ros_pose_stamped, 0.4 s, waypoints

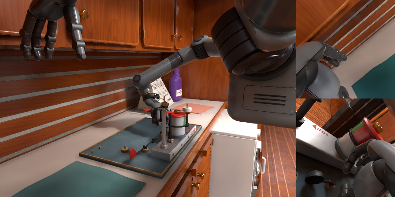R 489 -239 63, -13 24 -96, -91 36 21, 7, tips 17 30 107, 25 63 109, 6 44 75, -13 40 67. L 428 334 397, 0 0 -100, -100 0 0, 96, tips 17 13 122, 29 -106 123, 6 -107 125, -18 -107 121. Base. Camera 48 630 390, 49 -85 -20, -87 -50 -1
right_pose: {position: {x: 0.4887, y: -0.2388, z: 0.0633}, orientation: {x: -0.548, y: 0.825, z: 0.136, w: 0.013}}
right_gripper: {position: 0.0071}
right_thumb: {thumb_x: 0.0173, thumb_y: 0.0298, thumb_z: 0.1074}
right_index: {index_x: 0.0254, index_y: 0.0630, index_z: 0.1087}
right_middle: {middle_x: 0.0056, middle_y: 0.0438, middle_z: 0.0755}
right_ring: {ring_x: -0.0131, ring_y: 0.0403, ring_z: 0.0668}
left_pose: {position: {x: 0.4284, y: 0.3344, z: 0.3974}, orientation: {x: -0.707, y: 0.707, z: -0.002, w: 0.001}}
left_gripper: {position: 0.0960}
left_thumb: {thumb_x: 0.0169, thumb_y: 0.0126, thumb_z: 0.1220}
left_index: {index_x: 0.0291, index_y: -0.1060, index_z: 0.1235}
left_middle: {middle_x: 0.0056, middle_y: -0.1069, middle_z: 0.1246}
left_ring: {ring_x: -0.0180, ring_y: -0.1070, ring_z: 0.1210}
base: {forward: 0.0000, left: 0.0000, turn_left: 0.000}

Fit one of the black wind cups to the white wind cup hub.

right_pose: {position: {x: 0.4800, y: -0.2452, z: 0.0359}, orientation: {x: -0.537, y: 0.833, z: 0.135, w: 0.015}}
right_gripper: {position: 0.0069}
right_thumb: {thumb_x: 0.0173, thumb_y: 0.0308, thumb_z: 0.1073}
right_index: {index_x: 0.0254, index_y: 0.0620, index_z: 0.1087}
right_middle: {middle_x: 0.0056, middle_y: 0.0442, middle_z: 0.0752}
right_ring: {ring_x: -0.0131, ring_y: 0.0403, ring_z: 0.0673}
left_pose: {position: {x: 0.4285, y: 0.3348, z: 0.3975}, orientation: {x: -0.707, y: 0.707, z: -0.003, w: 0.001}}
